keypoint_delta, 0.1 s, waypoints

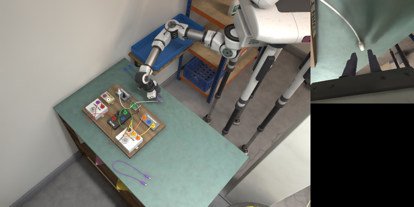R 57 1346 898, 48 88 -4, 5 1 100, 28. Base. Camera 1385, 2 84 54, 100 -2 0

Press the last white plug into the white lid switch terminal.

R493505500511494501511493501 B500500500
